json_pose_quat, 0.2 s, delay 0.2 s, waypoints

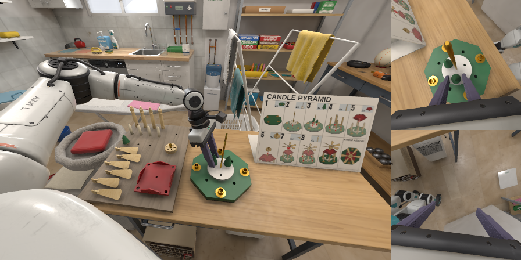R 222 -458 132, 0 0 -100, 1 -100 0, 128. L 491 173 66, 4 -34 -94, -99 -13 0, 39. Base. Head 31 39. Camera 143 45 510, 66 40 -63, 52 -85 0
{"right": {"position": [0.222, -0.458, 0.132], "rotation": [0.002, -1.000, -0.005, 0.000], "gripper": 0.128}, "left": {"position": [0.491, 0.173, 0.066], "rotation": [0.116, 0.739, -0.651, 0.131], "gripper": 0.039}, "base": [0.000, 0.000, 0.000], "head": [0.547, 0.680]}

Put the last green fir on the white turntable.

{"right": {"position": [0.222, -0.458, 0.133], "rotation": [0.000, -1.000, 0.000, 0.000]}, "left": {"position": [0.490, 0.174, 0.070]}, "base": [0.000, 0.000, 0.001], "head": [0.545, 0.680]}
